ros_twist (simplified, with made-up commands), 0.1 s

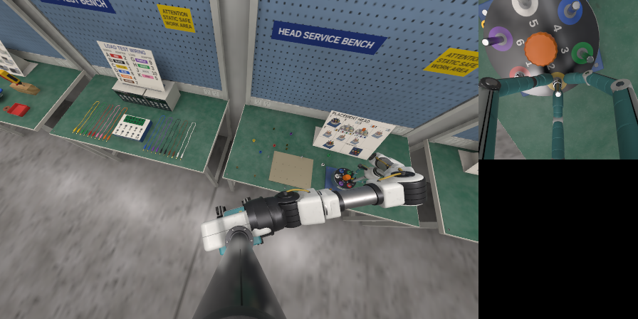R 77 -857 104, 3 -3 -100, 17 -98 4, 19, tips 0 -16 200, 14 8 200, -14 8 199. Base. Camera 27 -30 1180, 35 -9 -93, -26 -96 -1

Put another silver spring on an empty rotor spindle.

twist: {linear: {x: -0.001, y: 0.002, z: 0.052}, angular: {x: 0.00, y: 0.00, z: 0.00}}
gripper: {position: 0.020}
thumb: {thumb_x: 0.000, thumb_y: 0.000, thumb_z: 0.000}
index: {index_x: 0.000, index_y: 0.000, index_z: 0.000}
middle: {middle_x: 0.000, middle_y: 0.000, middle_z: 0.000}
cmd_vel: {linear: {x: 0.000, y: 0.000}, angular: {z: 0.00}}
